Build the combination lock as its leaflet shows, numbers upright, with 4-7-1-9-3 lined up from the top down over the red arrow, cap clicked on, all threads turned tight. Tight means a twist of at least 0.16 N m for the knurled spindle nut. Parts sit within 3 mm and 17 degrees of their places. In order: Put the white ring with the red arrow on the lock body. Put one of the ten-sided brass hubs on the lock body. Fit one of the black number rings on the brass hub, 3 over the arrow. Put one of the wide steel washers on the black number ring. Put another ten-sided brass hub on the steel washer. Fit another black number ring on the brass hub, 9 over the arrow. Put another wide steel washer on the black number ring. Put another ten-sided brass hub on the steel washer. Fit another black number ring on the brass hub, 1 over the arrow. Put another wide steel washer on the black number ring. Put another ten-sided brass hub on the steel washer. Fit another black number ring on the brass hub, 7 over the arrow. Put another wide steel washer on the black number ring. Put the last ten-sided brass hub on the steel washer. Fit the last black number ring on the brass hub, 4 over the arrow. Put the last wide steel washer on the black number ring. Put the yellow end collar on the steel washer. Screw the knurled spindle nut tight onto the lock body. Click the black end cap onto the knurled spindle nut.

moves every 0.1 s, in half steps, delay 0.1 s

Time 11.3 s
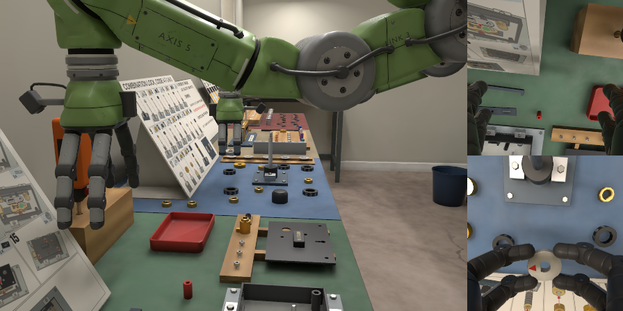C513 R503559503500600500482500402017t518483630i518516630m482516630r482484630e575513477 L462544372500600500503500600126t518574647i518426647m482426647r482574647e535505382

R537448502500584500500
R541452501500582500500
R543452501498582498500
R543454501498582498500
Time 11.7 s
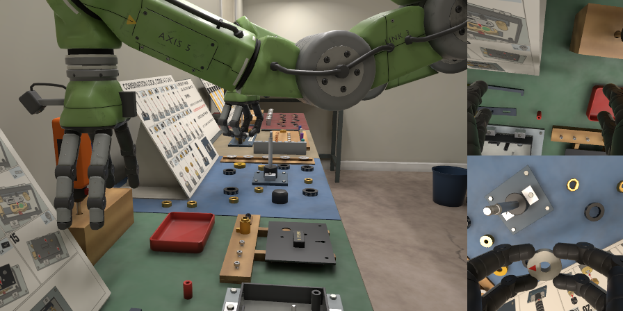C513 R511548503499600501428500430017t518483630i518516630m482516630r482484630e580510476 L462544372500600500503500600126t518574647i518426647m482426647r482574647e535505382

R545456503500584498500
R549460502500582498500
R547466502500570498500
R531480501500544498500
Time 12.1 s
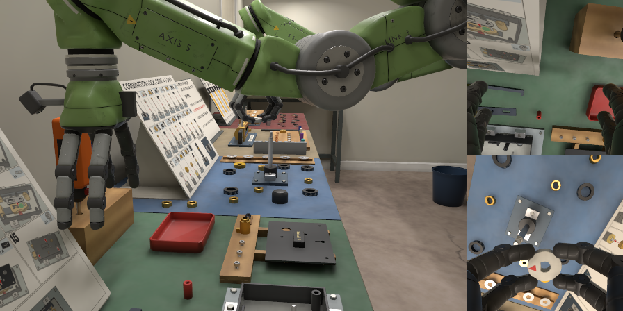C513 R520538504499600500401499483017t518483630i518516630m482516630r482484630e587504474 L462544372500600500503500600126t518574647i518426647m482426647r482574647e535505382

R512494502
R504500501
R502500500500500500500
R502500500
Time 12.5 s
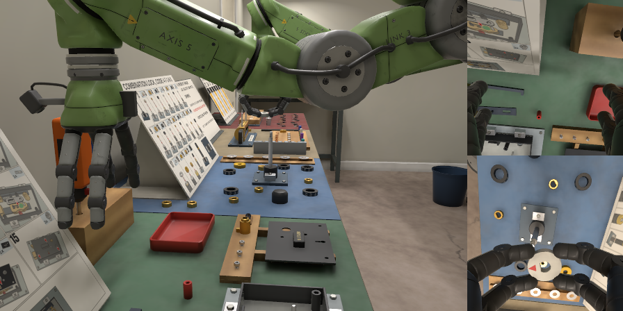C513 R523537504500600500400500496017t518483630i518516630m482516630r482484630e588503474 L462544372500600500503500600126t518574647i518426647m482426647r482574647e535505382

hold
R504500499
L504492499
Re500496500 L502484500e498486500
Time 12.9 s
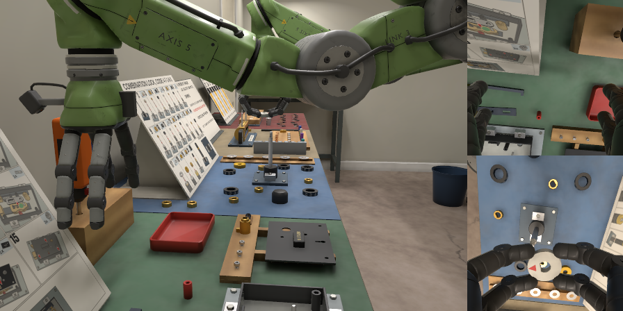C513 R523537504500600500400500496017t518483630i518516630m482516630r482484630e588503473 L462544372500600500503500600126t518574647i518426647m482426647r482574647e535505382

Re500494500 L502474500e498476500
Re502494498 L502468500e500470500
Rt500501500e502494498 L502468500e500470500
Re502496498 L502468500e500472500
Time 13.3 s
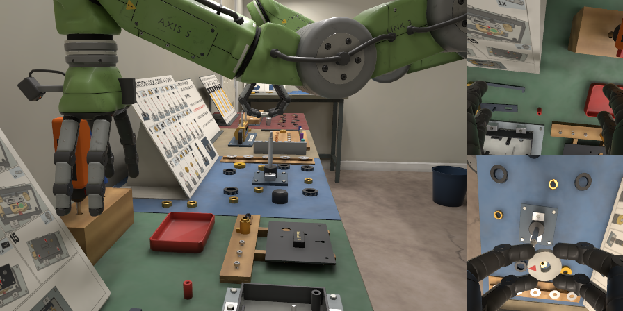C513 R523537504500600500400500496017t518483630i518516630m482516630r482484630e588501473 L462539372500600500503500600126t518574647i518426647m482426647r482574647e535499382

Re502496502 L502474500e500476500
R502498500i500497498e502494500 L502484500e500484502
Re500498500
Re500500500 Le500498500
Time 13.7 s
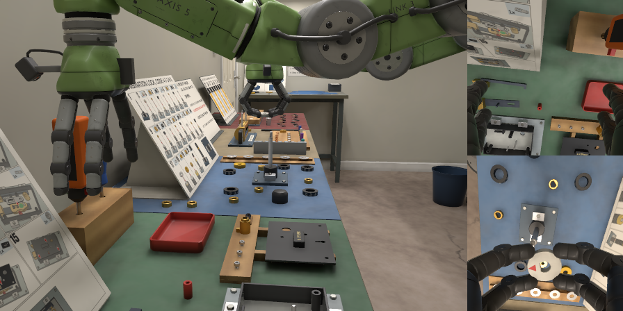C513 R523537504500600500400500496017t518483630i518516630m482516630r482484630e589500473 L462534372500600500503500600126t518574647i518426647m482426647r482574647e535495382

hold
hold
hold
R508506499500506500500
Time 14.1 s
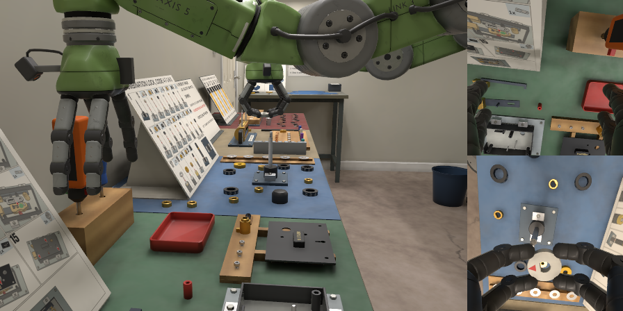C513 R523537504500600500400500496017t518483630i518516630m482516630r482484630e589500473 L462534372500600500503500600126t518574647i518426647m482426647r482574647e535495382

R512514498500512500500e512502496
R514518500498514500500
R512516500498514500500
R512518498500514500500
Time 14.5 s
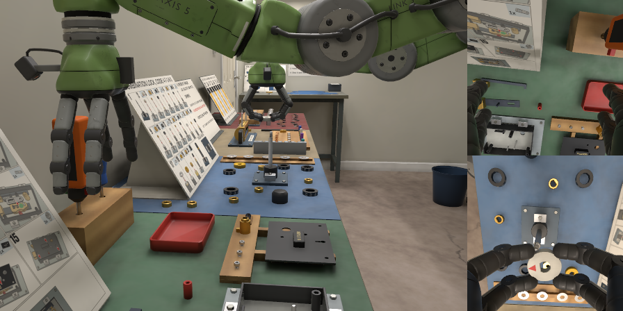C513 R525541504500600499400500506017t518483630i518516630m482516630r482484630e591502472 L462534372500600500503500600126t518574647i518426647m482426647r482574647e535495382

R512516498500514500500e513506494
R514518498500514500500e513502494
R512518498498512502500
R508520499500508502500
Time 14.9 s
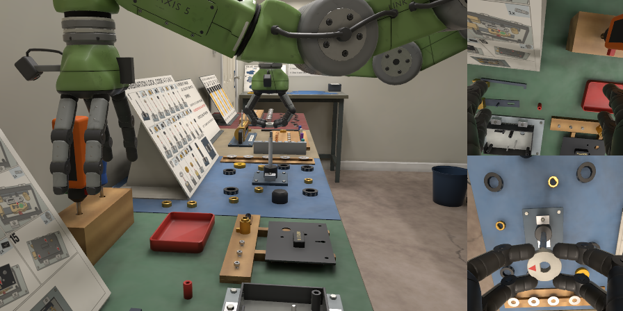C513 R527545503499600499401500516017t518483630i518516630m482516630r482484630e594504471 L462534372500600500503500600126t518574647i518426647m482426647r482574647e535495382

R504522499
R502526500500500500500
R502526500
R502524502
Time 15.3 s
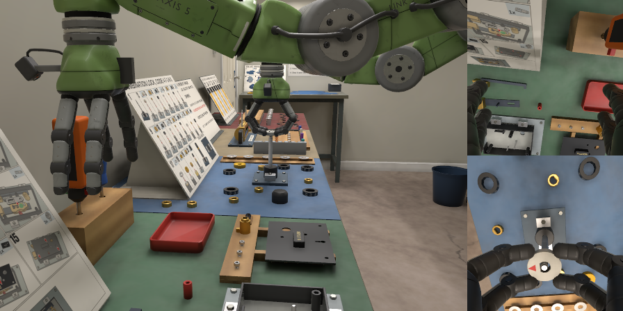C513 R527550503500600499401500517017t518483630i518516630m482516630r482484630e594507471 L462534372500600500503500600126t518574647i518426647m482426647r482574647e535495382

R502524500
R504534499
R502544500
R502550500
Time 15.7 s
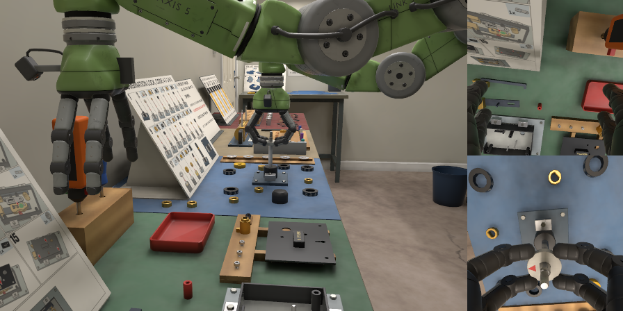C513 R527558504500600499401500517017t518483630i518516630m482515630r482484630e595511471 L462534372500600500503500600126t518574647i518426647m482426647r482574647e535495382

R502550500
R502542500
R504530499t500501500i500498499m500499499r500503499
R502516500t500501500i500499500m500499500r500501500
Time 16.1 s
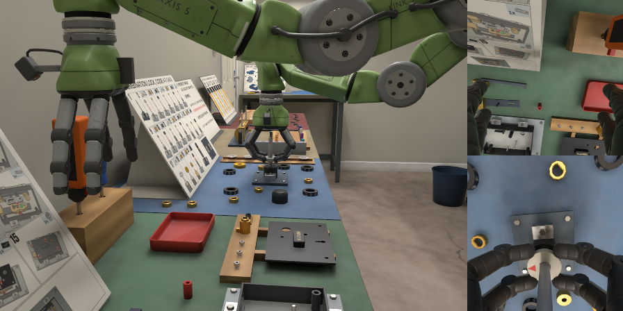C513 R527567504500600499401500517017t518483630i518516630m482515630r482484630e596515470 L462534372500600500503500600126t518574647i518426647m482426647r482574647e535495382

Rt500499500i500501500m500501500r500499500
R502500500t500498500i500501500m500501500
Rt500497500i500502500m500502500r500498500
Rt500497500i500503500m500503500r500497500
